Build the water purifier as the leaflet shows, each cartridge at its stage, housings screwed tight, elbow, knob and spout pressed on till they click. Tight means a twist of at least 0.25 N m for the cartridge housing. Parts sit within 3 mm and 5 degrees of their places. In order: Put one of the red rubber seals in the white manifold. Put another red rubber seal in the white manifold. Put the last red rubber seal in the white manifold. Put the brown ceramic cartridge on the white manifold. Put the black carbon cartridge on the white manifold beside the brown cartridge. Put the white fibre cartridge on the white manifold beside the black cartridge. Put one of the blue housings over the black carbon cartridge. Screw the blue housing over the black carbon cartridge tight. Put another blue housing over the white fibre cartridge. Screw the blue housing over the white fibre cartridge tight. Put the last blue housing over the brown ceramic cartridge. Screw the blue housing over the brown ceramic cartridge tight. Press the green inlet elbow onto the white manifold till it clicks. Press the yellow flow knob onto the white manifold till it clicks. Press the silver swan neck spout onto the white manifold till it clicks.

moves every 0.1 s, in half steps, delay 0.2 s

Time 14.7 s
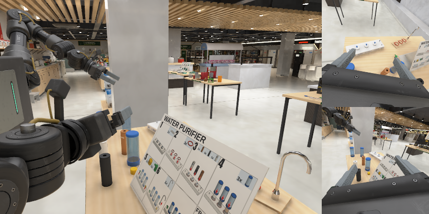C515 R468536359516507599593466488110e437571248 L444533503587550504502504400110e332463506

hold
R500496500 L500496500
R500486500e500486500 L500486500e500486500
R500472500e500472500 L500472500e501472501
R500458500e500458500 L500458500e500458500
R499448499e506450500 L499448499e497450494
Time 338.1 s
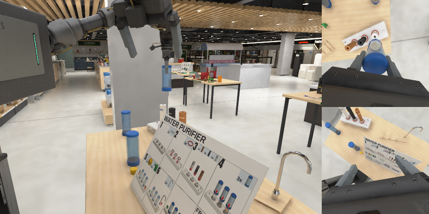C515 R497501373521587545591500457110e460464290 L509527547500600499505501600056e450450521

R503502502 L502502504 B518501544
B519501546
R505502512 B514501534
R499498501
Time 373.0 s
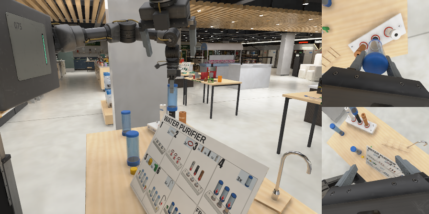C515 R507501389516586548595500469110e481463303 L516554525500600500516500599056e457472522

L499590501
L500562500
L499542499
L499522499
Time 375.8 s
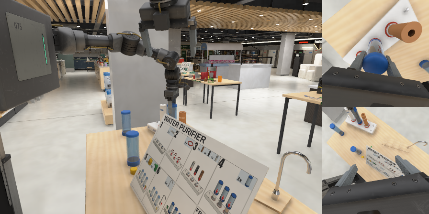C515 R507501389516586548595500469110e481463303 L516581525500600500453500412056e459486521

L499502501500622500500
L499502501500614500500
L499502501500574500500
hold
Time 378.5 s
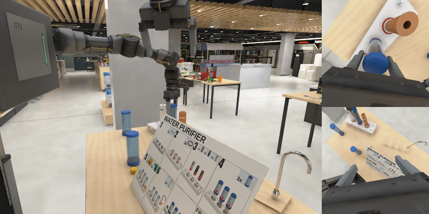C515 R507501390516586548595500469110e481463303 L516581525500600500454500411066e459489521

L499500499500376500500
L500500500500378500500e500504500
L499500501500378500500e503498500
L500500500499378501500e503494497
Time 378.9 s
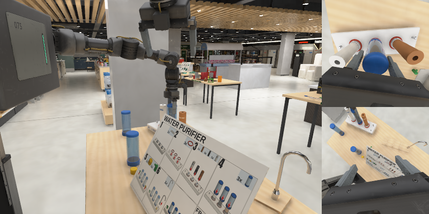C515 R507501390516586548595500469110e481463303 L516581525500600500538500407066e458493522

L500498500500378500500
L500500500501376501500e501502496
L500498500500376500500e501496501
L500500500500378500500e501496499
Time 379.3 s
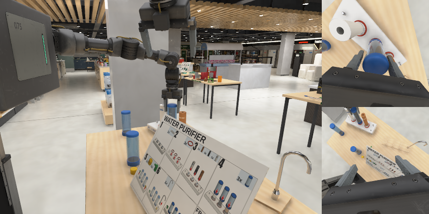C515 R507501389516586548595500469110e481463303 L516581525500600500595500468066e459493522

L500500500500376500500e499498499
L499500499500376500500
L499500499500378500500e500500503
L499500501500380500500
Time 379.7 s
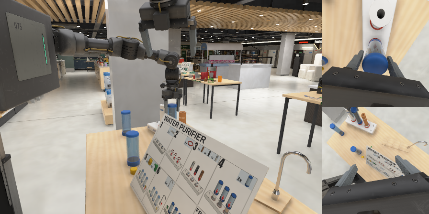C515 R507501390516586548595500469110e481463303 L516581525500600500585500552066e459492521

L500498500500380500500e503498500
L500498500500376500500e504498499
L499500499500376500500e503494500
L500500500500376500500
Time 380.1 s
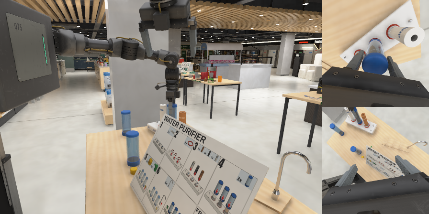C515 R507501390516586548595500469110e481463303 L516581525500600500517500599066e458493522

L500500500500384500500e501502499
L500500500500420500500
L499500499500460500486
L500500500500486500500
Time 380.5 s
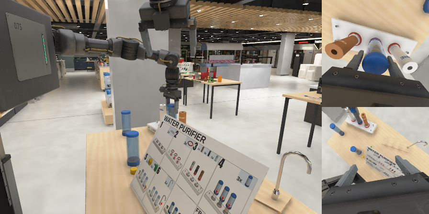C515 R507501389516586548595500469110e481463303 L516581525500600500436500577066e459493521

L500500500500502500500
L499500501500544500500
L499500501500590500500
L499500501500614500493
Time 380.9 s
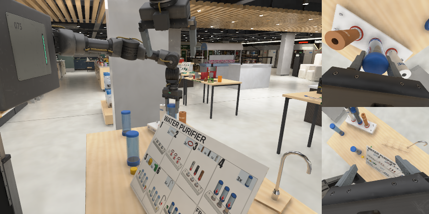C515 R507501389516586548595500469110e481463303 L516581525500600500424500565057e459493521

L499500501500620500504e503472500
L500500500500618500500
L500500500500618500500
L499500501500618500500
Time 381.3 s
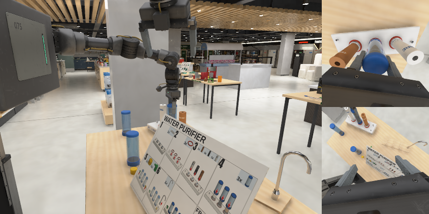C515 R507501389516586548595500469110e481463303 L516581525500600500485500599056e459490521

L499500501500618500500e500492500
L499500501500618500500e500504503
L499500501500618500500
L499500501500620500500e500500500
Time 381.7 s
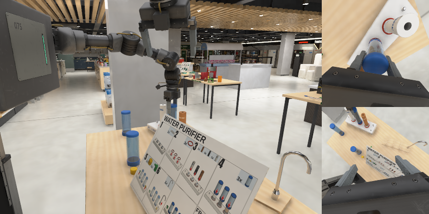C515 R507501389516586548595500469110e481463303 L516581525500600500563500578056e459486521

L499500501500620500500e501502501
L499500501500618500500
L499500501500618500500e501502501
L499500501500618500500
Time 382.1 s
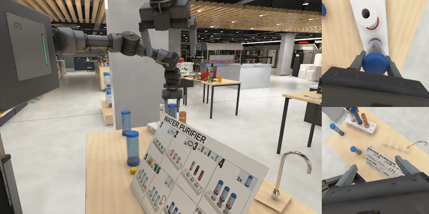C515 R507501389516586548595500469110e481463303 L516582525500600500600500506056e459487521

L499500501500618500500e501502501
L499500501500620500500e500504500
L499500501500618500500
L499500501500620500500e500504500
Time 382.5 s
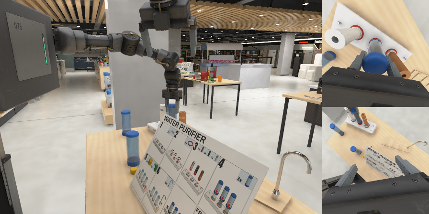C515 R507501389516586548595500469110e481463303 L516582525500600500572500430056e459486521

L499500501500618500500
L499500501500620500500e500500500
L499500501500618500500e499502499
L499500501500618500500
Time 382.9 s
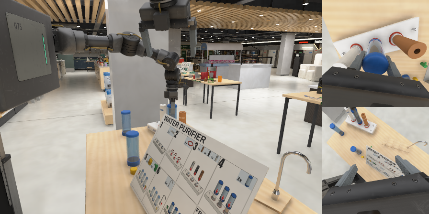C515 R507501389516586548595500469110e481463303 L516582525500600500497500400056e459487521

L499500501500618500500e500502500
L499500501500618500500
L499500501500620500500
L499500501500618500500
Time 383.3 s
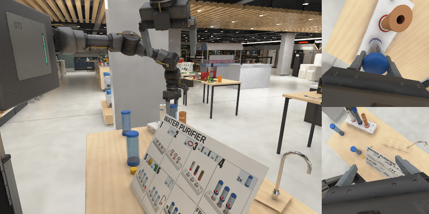C515 R507501389516586548595500469110e481463303 L516582525500600500424500435056e460487520

L499500501500612500500
L499500501500572500500
L499500501500530500500
hold
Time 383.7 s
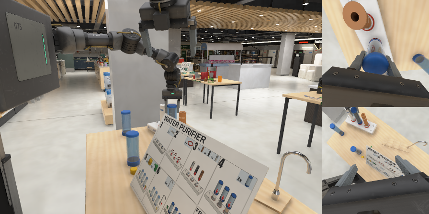C515 R507501389516586548595500469110e481463303 L516582525500600500401500511057e460483520

hold
L497500500500498500515
L497500500500490500509
L497500500500450500500
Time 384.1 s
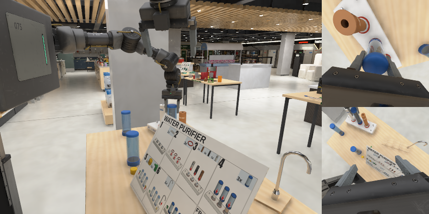C515 R507501389516586548595500469110e481463303 L516582525500600500403500524056e460482519

L499498499500406500500
L499498499500378500500
L500500500500374500500
L500500500500376500500
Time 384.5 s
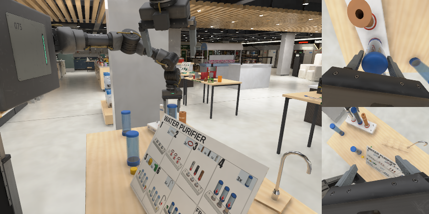C515 R507501390516586548595500469110e481463303 L516582525500600500402500480066e460484520

L500500500500374500500
L500500500500374500500
L500500500500376500500
L500500500500376500500
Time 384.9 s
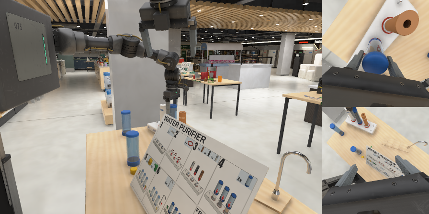C515 R507501390516586548595500469110e481463303 L516582525500600500453500412066e459489522

L500500500500374500500e499510501
L499500499500376500500
L500500500500376500500e501498501
L500500500500374500500
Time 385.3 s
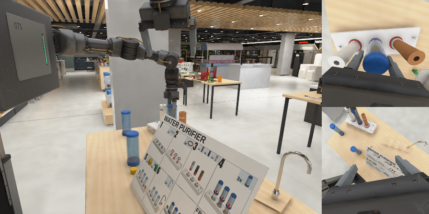C515 R507501390516586548595500469110e481463303 L516582525500600500538500407066e458493522

L501498499500374500500e504496499
L499500499500374500500e503496500
L499500499500374500500e503496500
L499500499500374500500e501498501
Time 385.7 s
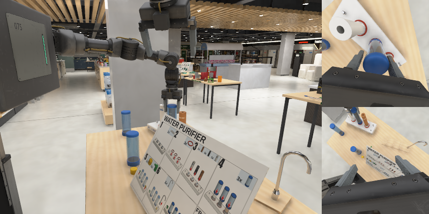C515 R507501390516586548595500469110e481463303 L516582525500600500595500470066e458493522

L500500500499374501500
L500498500499374501500e504502496
L499500501500374500500e501496501
L500500500500374500500e500492500
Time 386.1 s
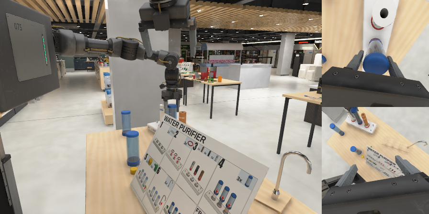C515 R507501389516586548595500469110e481463303 L516582525500600500584500555066e458493522

L499500501500374500500
L500498500500376500500e501502499
L497502500500376500500e500500503
L501500499500376500500e500494497
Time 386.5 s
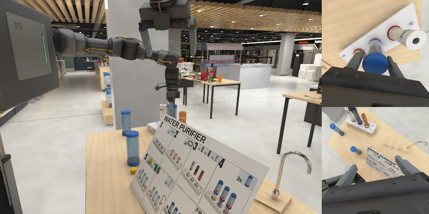C515 R507501390516586548595500469110e481463303 L516582525500600500510500599066e458493522

L500500500500380500500
L500498500500418500500
L497500500500458500487
hold
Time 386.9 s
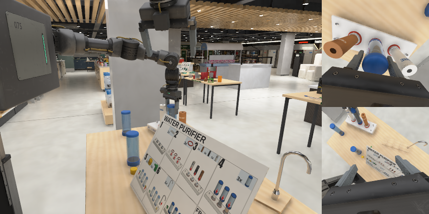C515 R507501390516586548595500469110e481463303 L516582525500600500433500574066e459493521

L500500500500502500500
L499498501500544500500
L499498501500588500493e501478501
L499498501500614500500
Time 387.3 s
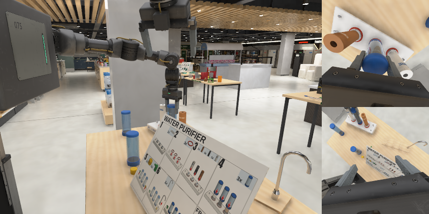C515 R507501389516586548595500469110e481463303 L516582525500600500428500570056e458494522

L500498500500620500500
L500498500500618500504
L500498500500620500500
L500498500500618500500
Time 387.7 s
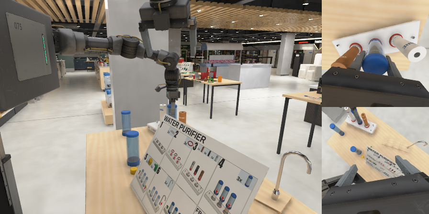C515 R507501390516586548595500469110e481463303 L516582525500600500498500600056e459490522

L499498499500618500500
L499498499500618500500e503492500
L499498499500618500500e501502501
L499498499500618500500e500504500
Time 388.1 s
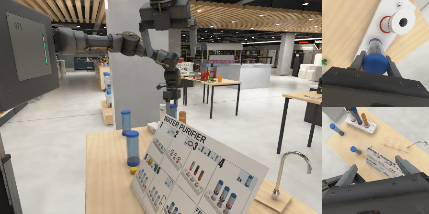C515 R507501390516586548595500469110e481463303 L516582525500600500573500569056e459487521

L499498499500618500500e499504499
L497498497500618500500e501500501
L497498497500618500500e501500501
L497498497500618500500
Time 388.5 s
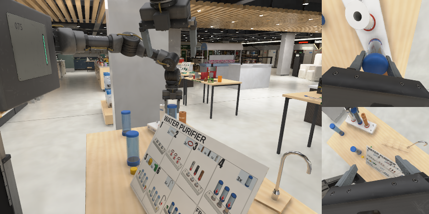C515 R507501390516586548595500469110e481463303 L516582525500600500600500493056e459487521

L497498497500618500500e499500499
L496498499500620500500e500502503
L496498499500618500500e497504503
L496498499500618500500e499500501
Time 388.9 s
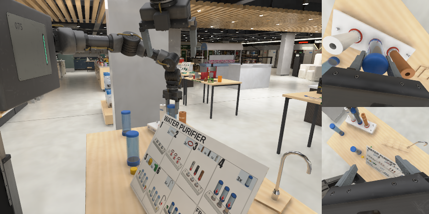C515 R507501390516586548595500469110e481463303 L516583525500600500562500421056e460487520

L496498499500618500500e499502501
L496498499500618500500
L494498500500620500500e499498504
L494498500500620500500e497504506
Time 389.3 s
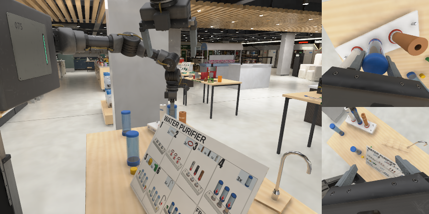C515 R507501390516586548595500469110e481463303 L517583525500600500484500401056e460487520

L496498501500618500500
L496498501500616500500e499498501
L496498501500618500500
L496498501500618500500
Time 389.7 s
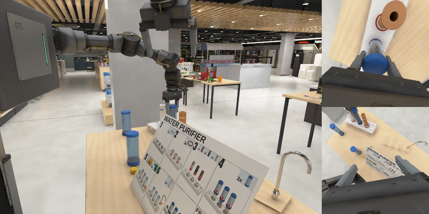C515 R507501390516586548595500469110e481463303 L516583525500600500416500446056e460487520

L497498503500610500500
L497498503500572500500
L497498503500528500500
hold
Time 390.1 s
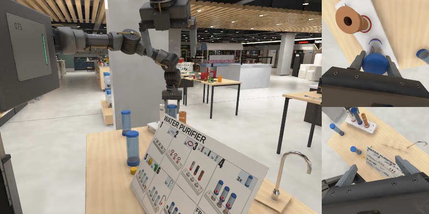C515 R507501389516586548595500469110e481463303 L516583525500600500402500522056e460484520

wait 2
L497498503500498500515
L497498503500490500509
L497498503500448500500
L497498503500404500500
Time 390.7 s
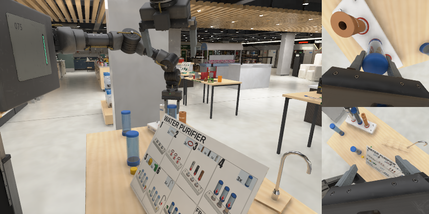C515 R507501389516586548595500469110e481463303 L516583525500600500404500527056e460484520

L499500501500380500500
L500500500500376500500
L500502500500376500500
L500500500500374500500
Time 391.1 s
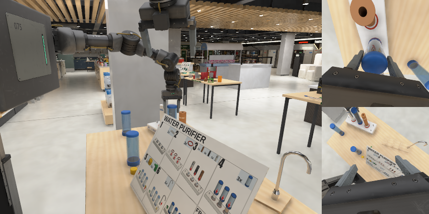C515 R507501390516586548595500469110e481463303 L516582525500600500404500474065e459486521

L500500500500376500500
L500500500500374500500
L499500499500376500500
L497500500500376500500e499506504
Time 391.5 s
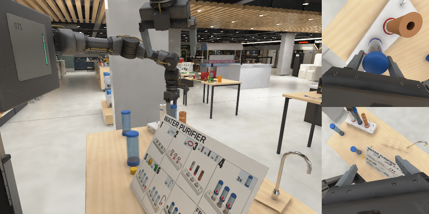C515 R507501390516586548595500469110e481463303 L516583525500600500459500409065e459491522

L500498500500378500500e503498500
L500498500500376500500e503496500
L499500499500378500500e503498500
L500500500500374500500
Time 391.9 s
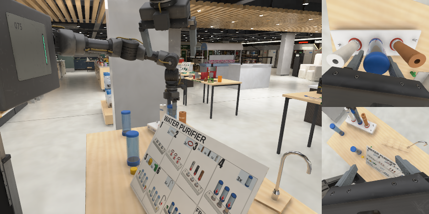C515 R507501390516586548595500469110e481463303 L516583525500600500544500410065e458493522

L500500500500376500500e503500500
L497502500499374501500e503498500
L500498500500378500500e501494501
L500498500500384500500
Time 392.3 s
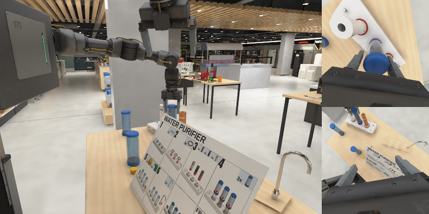C515 R507501389516586548595500469110e481463303 L516583525500600500597500475065e458494522

L500500500500418500500
L500500500500458500487e501498499
L500500500500486500500
L500498500500502500500
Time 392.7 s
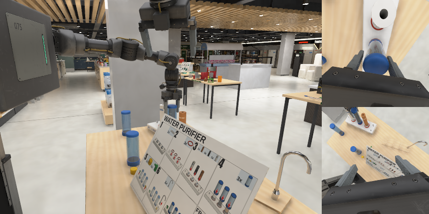C515 R507501389516586548595500469110e481463303 L516583525500600500587500549065e458494522

L497500497500544500493
L499500499500590500500
L497500497500614500500
L497500497500620500504
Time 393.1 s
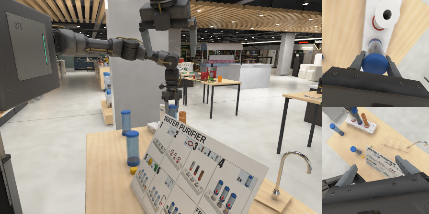C515 R507501390516586548595500469110e481463303 L516583525500600500589500545056e458493522

L497500497500620500500
L496500499500622500500
L496500499500622500500
L494500497500620500500e500490500
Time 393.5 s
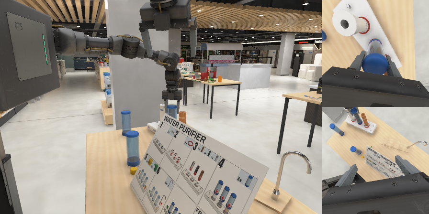C515 R507501390516586548595500469110e481463303 L516583525500600500594500467056e459490521

L494500497500620500500e499502504
L493500499500620500500
L493500499500620500500e499500504
L494500500500618500500
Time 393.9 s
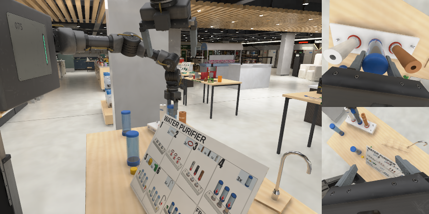C515 R507501390516586548595500469110e481463303 L517583525500600500538500408056e460488520

L493500501500598500500e499502504
L493498501500576500500
L493498501500562500500
L494498503500558500500e499502504
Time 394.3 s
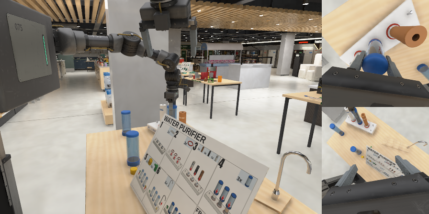C515 R507501389516586548595500469110e481463303 L517583525500600500463500407056e460487520

L494498503500558500500
L496500501500556500500e500504503
L497500500500540500500
hold
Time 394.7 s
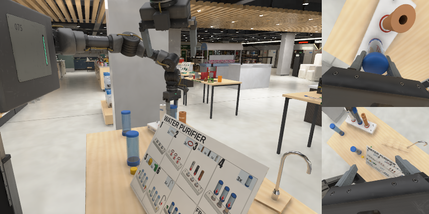C515 R507501390516586548595500469110e481463303 L516583525500600500430500429055e459487521

hold
hold
hold
hold
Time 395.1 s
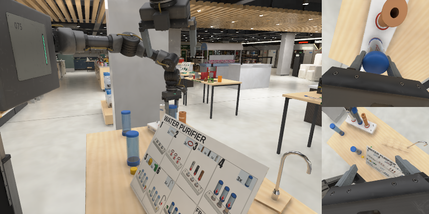C515 R507501390516586548595500469110e481463303 L516583525500600500421500439056e459487521

L499500496
L500500494
hold
hold
L499498499500500500500
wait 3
L500498494500504500514
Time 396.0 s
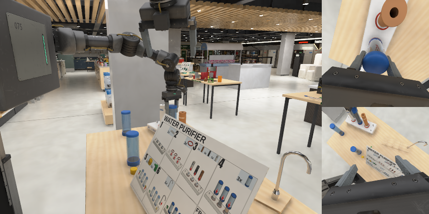C515 R507501390516586548595500469110e481463303 L516583525500600500420500440056e459487521

L501500493500506500500
hold
L500498497500504500500
hold
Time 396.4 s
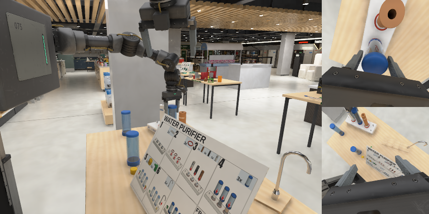C515 R507501390516586548595500469110e481463303 L516583525500600500419500441070e459487521

hold
hold
hold
hold
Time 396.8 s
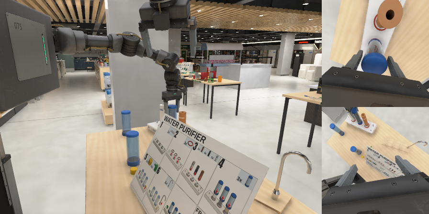C515 R507501390516586548595500469110e481463303 L516583524500600500418500442070e459487521

hold
L499500501
L499500504
hold
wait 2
